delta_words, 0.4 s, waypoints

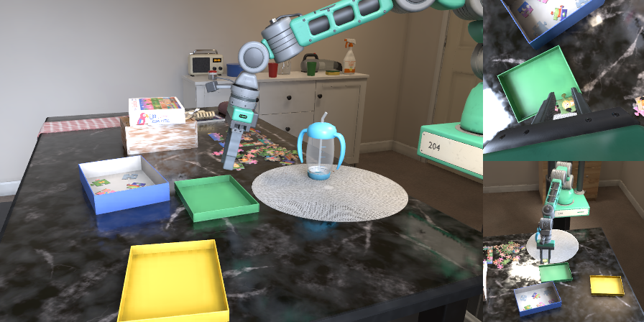R -33 317 955, -23 97 -3, -14 0 99, 37. Camera 389, 0 31 95, 100 -1 0

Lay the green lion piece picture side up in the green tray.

R left 44 down 28 near 68 cw 3 tipleft 1 close 4
